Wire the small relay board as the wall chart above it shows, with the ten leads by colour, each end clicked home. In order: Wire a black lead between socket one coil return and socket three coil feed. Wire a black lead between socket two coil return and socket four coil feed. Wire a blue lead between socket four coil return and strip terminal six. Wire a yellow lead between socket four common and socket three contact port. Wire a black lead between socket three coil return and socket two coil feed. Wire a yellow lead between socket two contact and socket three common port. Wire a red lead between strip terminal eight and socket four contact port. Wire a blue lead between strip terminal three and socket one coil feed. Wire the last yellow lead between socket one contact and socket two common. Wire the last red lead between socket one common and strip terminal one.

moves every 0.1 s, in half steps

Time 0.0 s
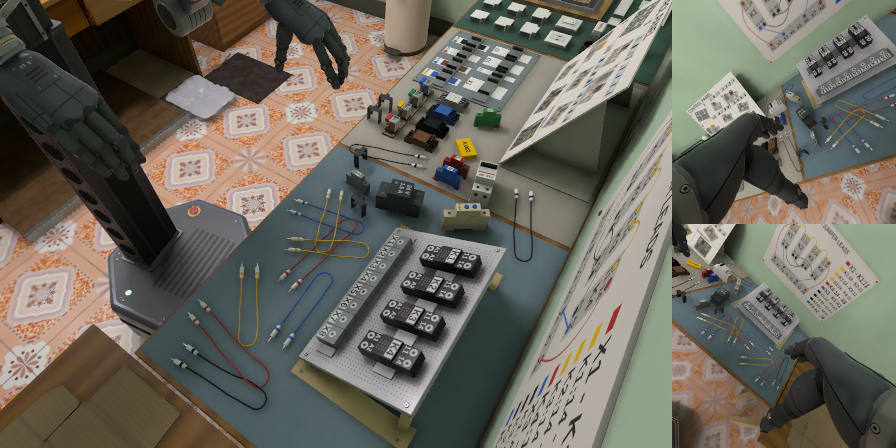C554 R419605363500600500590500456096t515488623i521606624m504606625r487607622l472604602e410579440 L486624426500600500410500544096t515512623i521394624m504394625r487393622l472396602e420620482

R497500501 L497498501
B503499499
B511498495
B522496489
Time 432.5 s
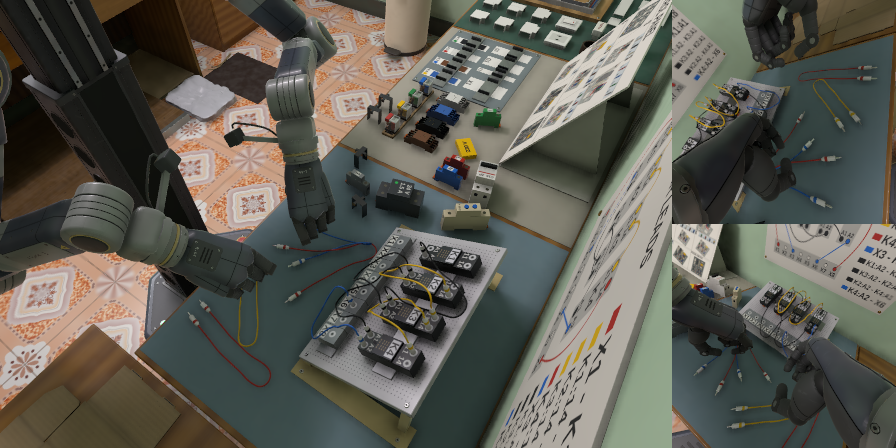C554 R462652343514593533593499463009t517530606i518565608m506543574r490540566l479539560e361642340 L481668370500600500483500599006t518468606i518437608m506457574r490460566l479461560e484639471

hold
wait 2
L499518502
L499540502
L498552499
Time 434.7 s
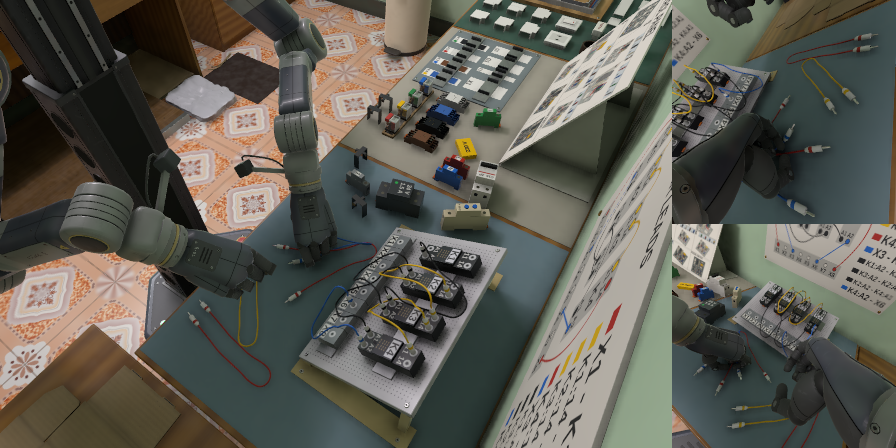C554 R461652343514593533593499463009t517530606i518565608m506543574r490540566l479539560e361642340 L481686370500600500483500599000t518463606i518439607m506457574r490460566l479461560e479641474

Lt500501499i500504500m500500497r500500498l500500498
Lt500500499r500500497l501500497
Lt500498499i500504499m500500497
Lt500498499m500500497r500500497l501499497
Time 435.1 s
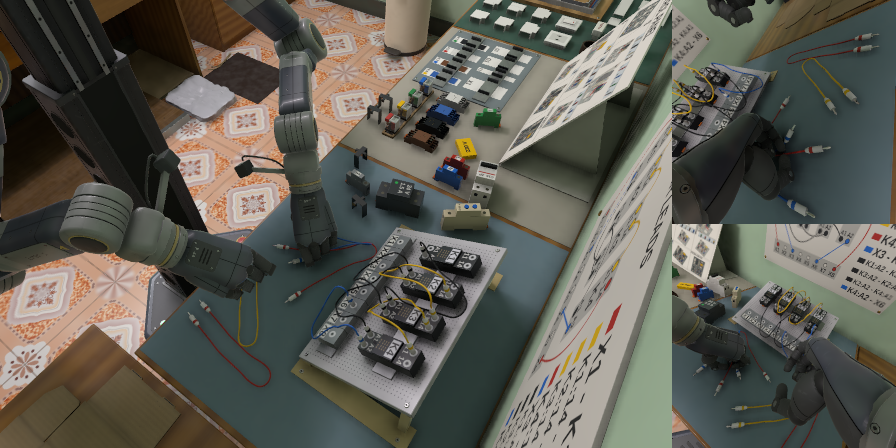C554 R461652343514593533593499463009t517530606i518565608m506543574r490540566l479539560e361642340 L482686370500600500483500599000t518463605i519443607m506457571r490460563l479461557e479641474

Li500502499m500500497r500500497
Lt500498500i500502500m500500497l500500498
Lm500500497r500500497l500500498
Lt500499500m500500497r500499497l500500498
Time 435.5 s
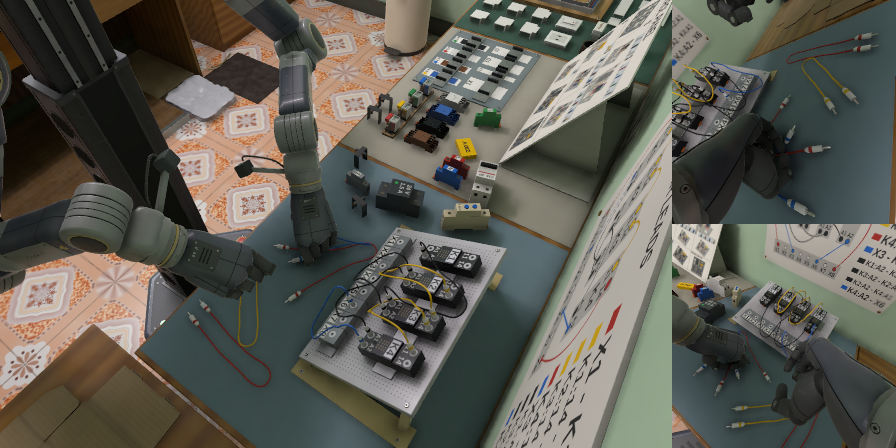C554 R461652343514593533593499463009t517530606i518565608m506543574r490540566l479539560e361642340 L482686370500600500483500599000t518461605i519444606m507457567r490460560l479460554e479641474

Lt500499500i500502500m500500497l500499498
Lt500499500m500499498
Lt500499500i500502500r500499499l500499499
Lt500498500i500502500m500499499r500499499
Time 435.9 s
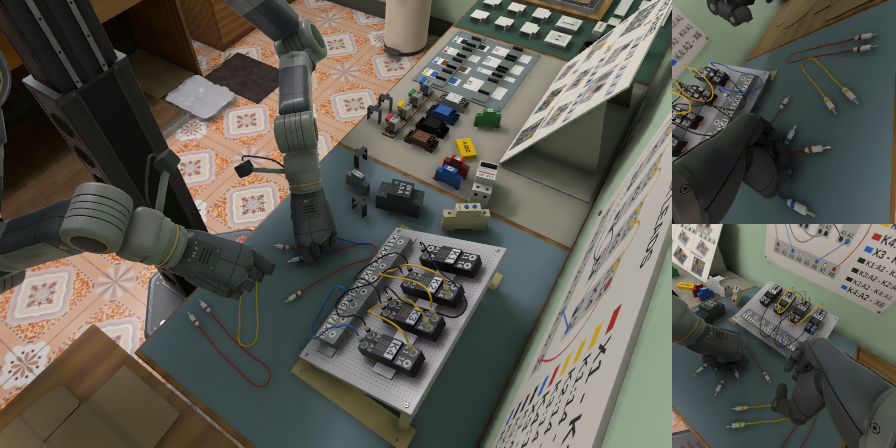C554 R461652343514593533593499463009t517530606i518565608m506543574r490540566l479539560e361642340 L482686370500600500483500599000t518460605i519446606m507456565r490458558l478459552e479641474

hold
hold
Li500502500
hold
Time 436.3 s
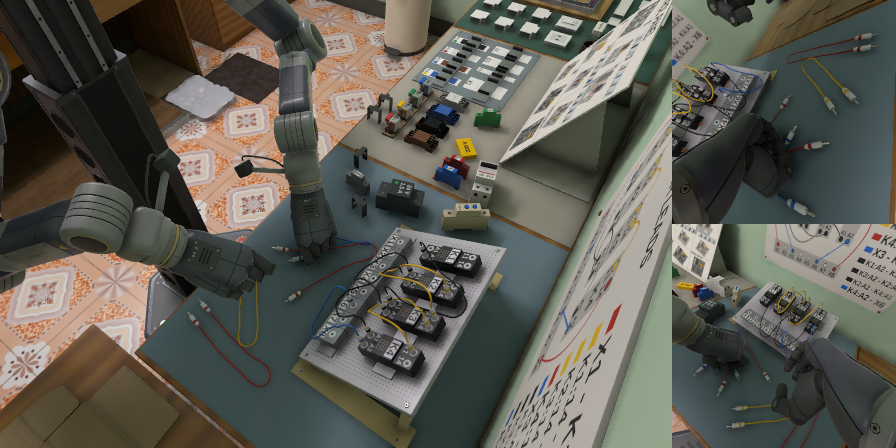C554 R461652343514593533593499463009t517530606i518565608m506543574r490540566l479539560e361642340 L482686370500600500483500599000t518460605i519446606m507456564r490458557l478459552e479641474

hold
Lt500498499
hold
hold
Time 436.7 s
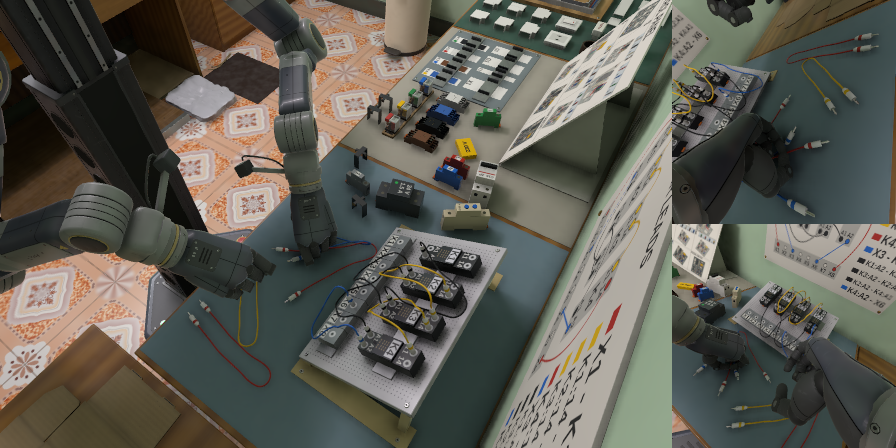C554 R461652343514593533593499463009t517530606i518565608m506543574r490540566l479539560e361642340 L482686370500600500483500599000t518460605i519446606m507456564r490458557l478459552e479641474

hold
hold
hold
hold
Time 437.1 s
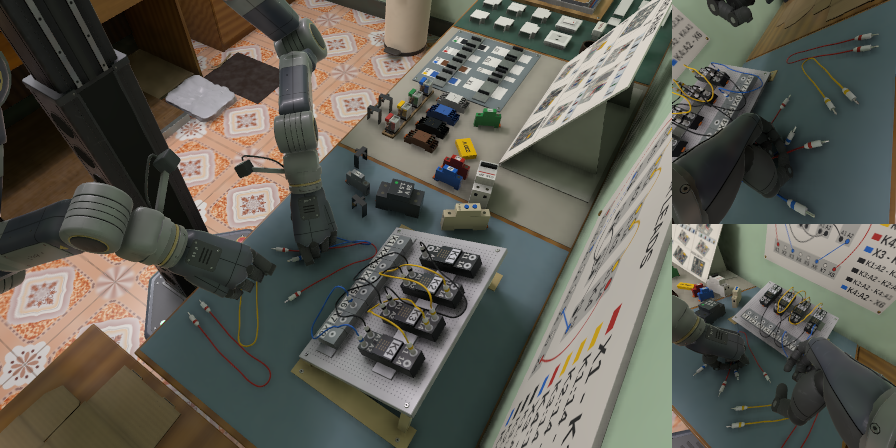C554 R461652343514593533593499463009t517530606i518565608m506543574r490540566l479539560e361642340 L482686370500600500483500599000t518460605i519446606m507456564r490458557l478459552e479641474

hold
hold
hold
hold
hold
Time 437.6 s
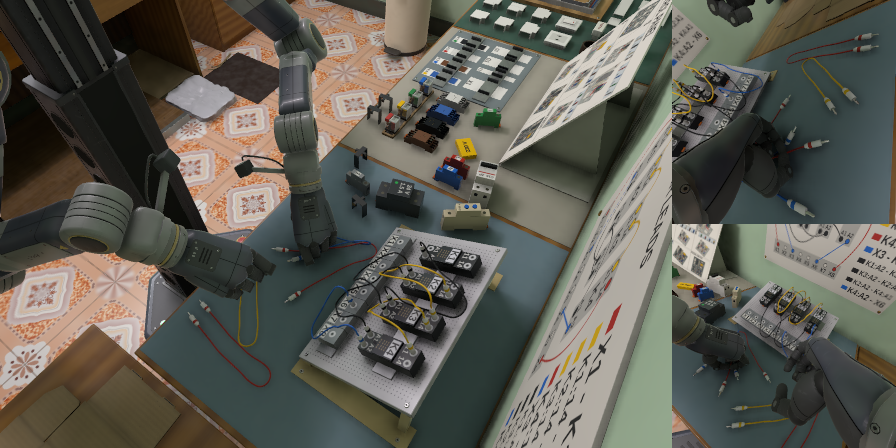C554 R461652343514593533593499463009t517530606i518565608m506543574r490540566l479539560e361642340 L482686370500600500483500599000t518460605i519446606m507456564r490458557l478459552e479641474

hold
hold
hold
hold
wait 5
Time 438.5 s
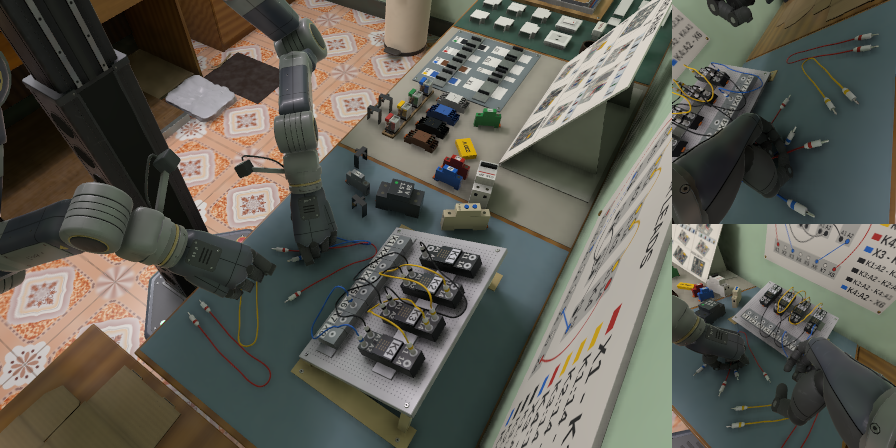C554 R461652343514593533593499463009t517530606i518565608m506543574r490540566l479539560e361642340 L482686370500600500483500599000t518460605i519446606m507456564r490458557l478459552e479641474

hold
hold
hold
hold
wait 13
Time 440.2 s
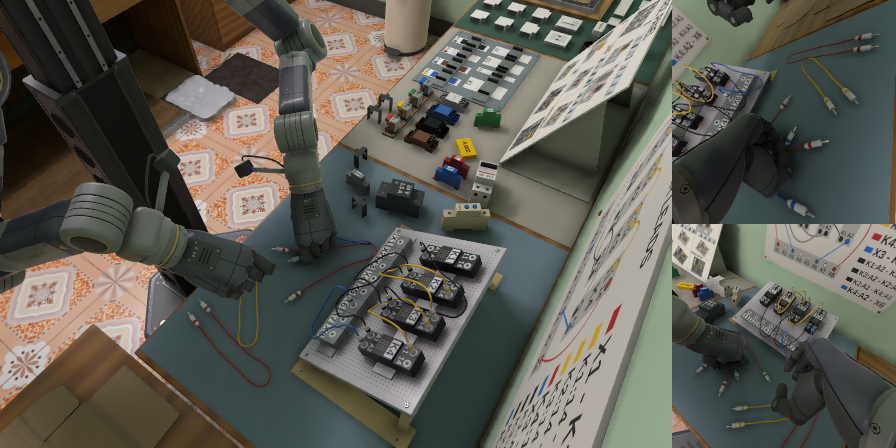C554 R461652343514593533593499463009t517530606i518565608m506543574r490540566l479539560e361642340 L482686370500600500483500599000t518460605i519446606m507456564r490458557l478459552e479641474

hold
hold
hold
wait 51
L499492502
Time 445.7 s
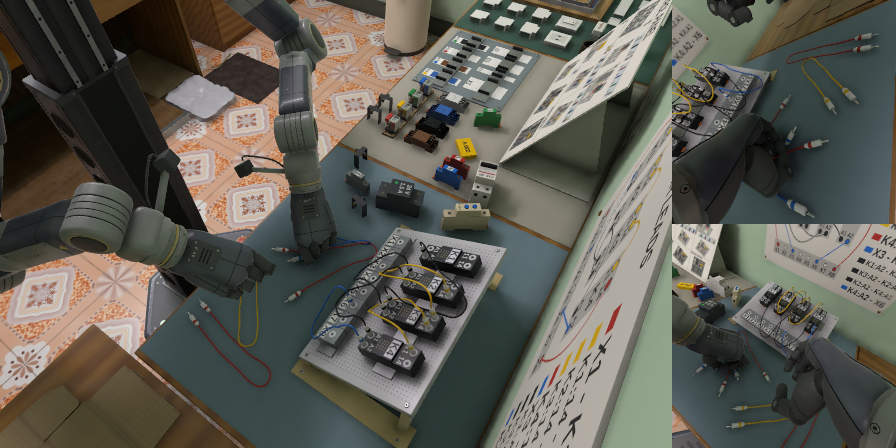C554 R461652343514593533593499463009t517530606i518565608m506543574r490540566l479539560e361642340 L481686370500600500483500599000t518460605i519446607m507456564r490458557l478459552e479641474

L499484502
L497478501i500502499
L497474501
L499470502
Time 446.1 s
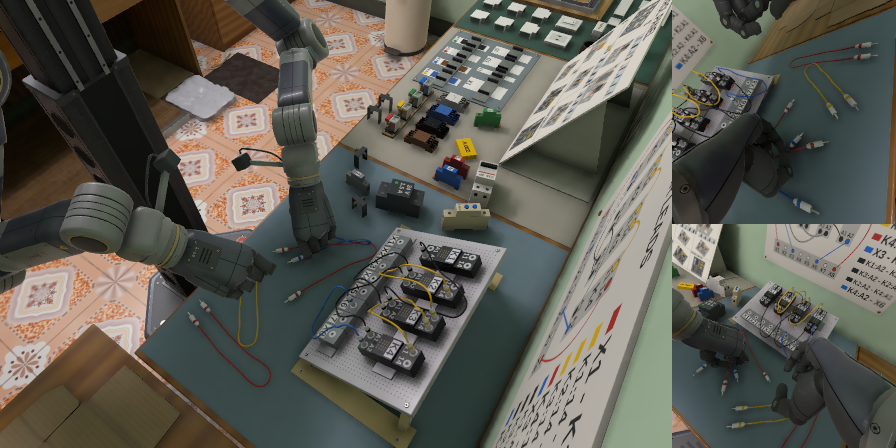C554 R461652343514593533593499463009t517530606i518565608m506543574r490540566l479539560e361642340 L481681370500600500483500599000t518460605i519447607m507456564r490458557l478459552e480640473

L499470502
L499480502
hold
hold
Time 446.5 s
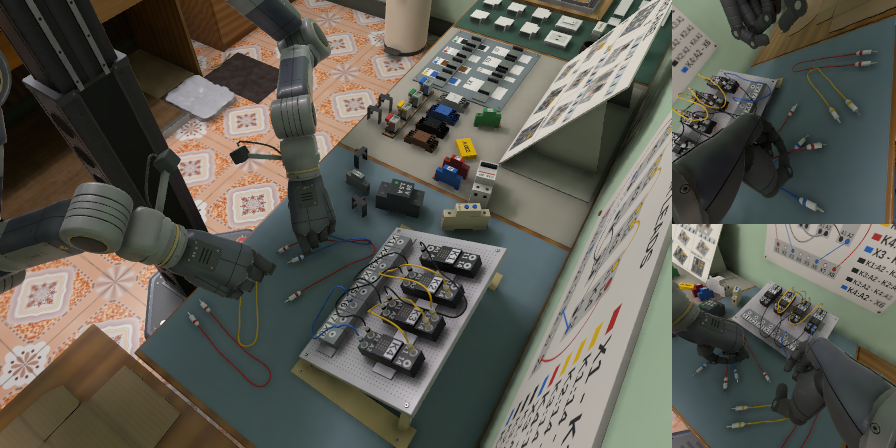C554 R461652343514593533593499463009t517530606i518565608m506543574r490540566l479539560e361642340 L481678370500600500483500599000t518460605i519447607m507456564r490458557l478459552e481640473

hold
L497482497499498502500
L497462490496496505500
L494440481492494510500
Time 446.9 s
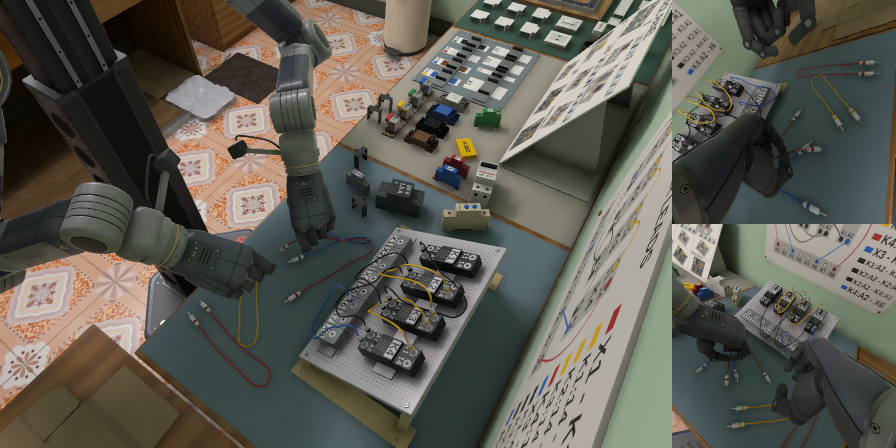C554 R461652343514593533593499463009t517530606i518565608m506543574r490540566l479539560e361642340 L481672369497600498481501598000t518460605i519447607m507456564r490458557l478459552e481640472

L492428476491490514500
L489422473490490516500
L489420471490490516500
L489420471490490516500e534484459
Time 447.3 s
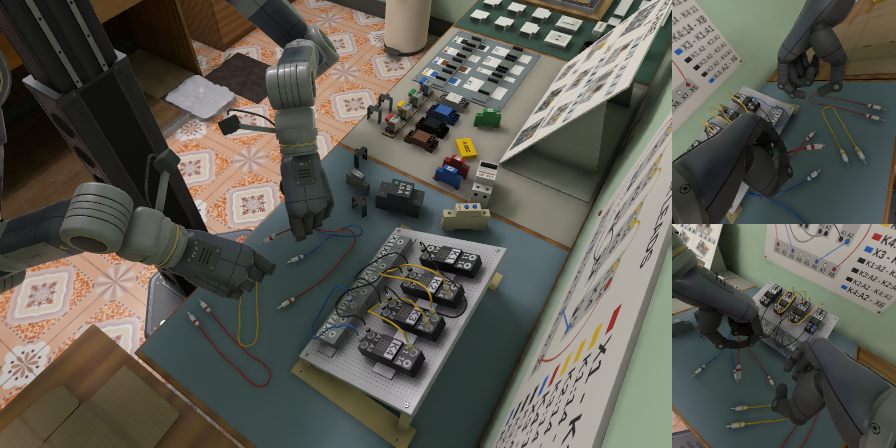C554 R461652343514593533593499463009t517530606i518565608m506543574r490540566l479539560e361642340 L479655362486599490473506596000t518460605i519447607m507456564r490458557l478459552e485639464

L489422473490488516500e535480462
L490420475490488516500e533478463
L493418478490490516500e530478464
L493416483489490517500e530476464
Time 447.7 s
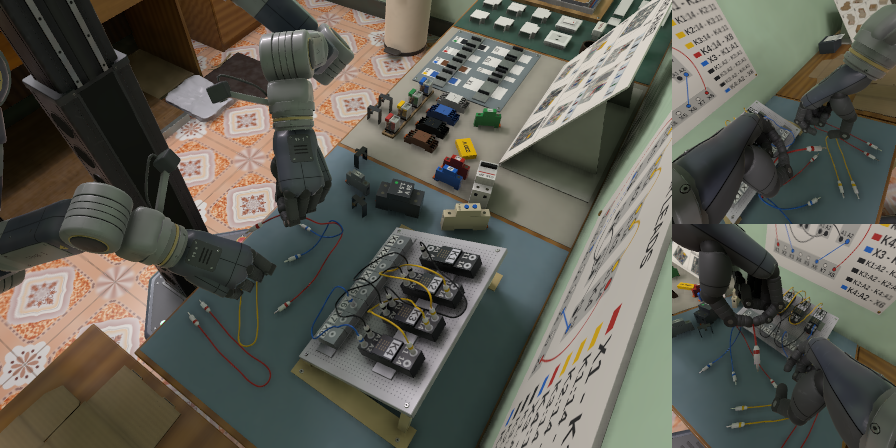C554 R461652343514593533593499463009t517530606i518565608m506543574r490540566l479539560e361642340 L477638356476595482464509593000t518460605i519447607m507456564r490458557l478459552e493634456

L495412485488488517500e529474466
L497406490488488517500e531470469
L498402495489488519500e531466469
L498398499489488519500e531464469
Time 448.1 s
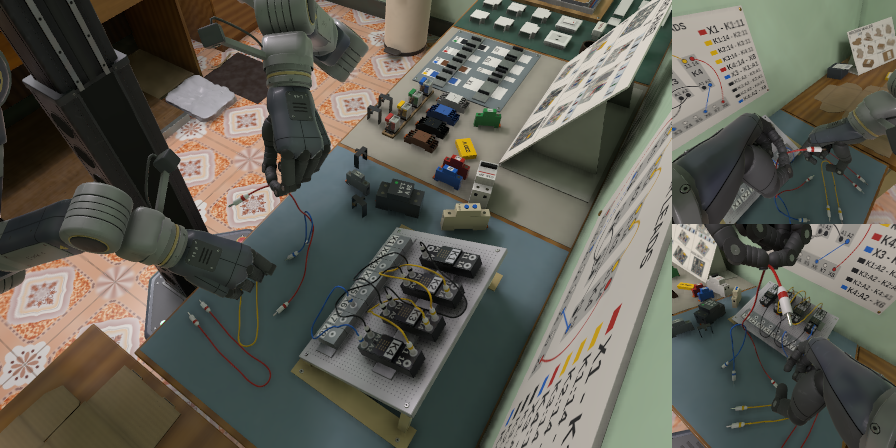C554 R461652343514593533593499463009t517530606i518565608m506543574r490540566l479539560e361642340 L476617353465589471454511588000t518460605i519447607m507456564r490458557l478459552e499628448

L499398504487486519500e527464472
L498402510487486519500e526464475
L498406518489488519500e525464479
L495414526489490517500e522468487
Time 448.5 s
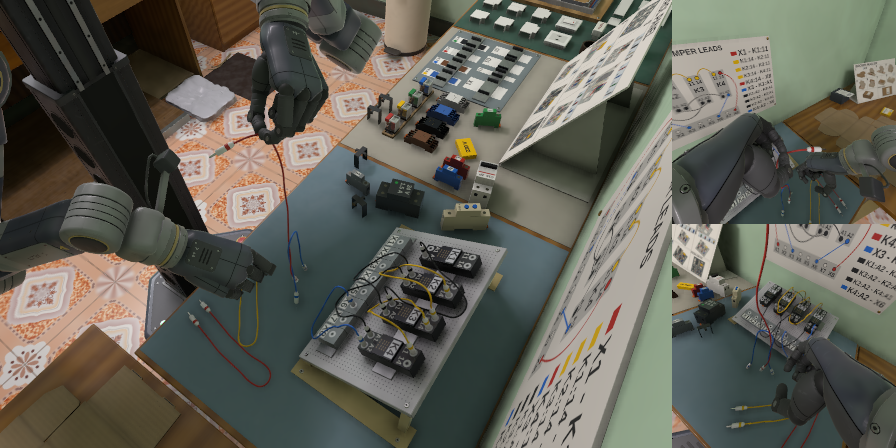C554 R461652343514593533593499463009t517530606i518565608m506543574r490540566l479539560e361642340 L475595355457580459444512582000t518460605i519447607m507456564r490458557l478459552e505620443

L493428531490490516500e517472493
L494442530491492512500
L495454526494494511500
L495468519495496507500
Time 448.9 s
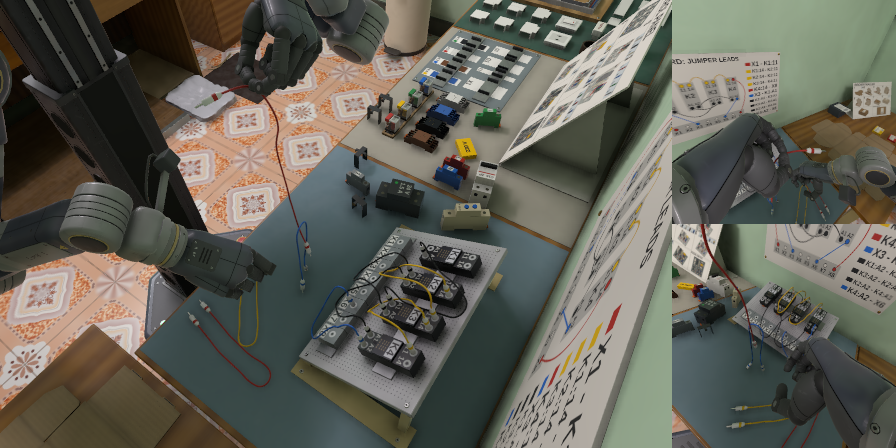C554 R461652343514593533593499463009t517530606i518565608m506543574r490540566l479539560e361642340 L474583361453574452439511578000t518460605i519447607m507456564r490458557l478459552e508614441

L495480513497498503500
L497490508499500502500
hold
hold
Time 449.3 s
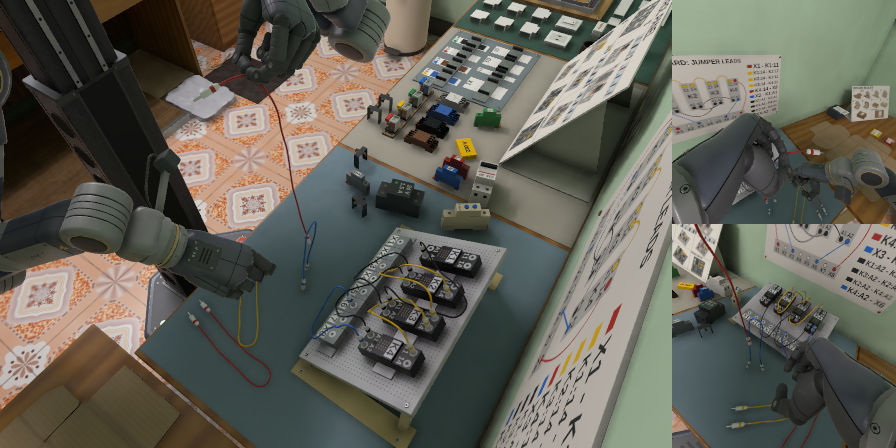C554 R461652343514593533593499463009t517530606i518565608m506543574r490540566l479539560e361642340 L474581362452573451438511578000t518460605i519447607m507456564r490458557l478459552e509613441

hold
hold
hold
hold
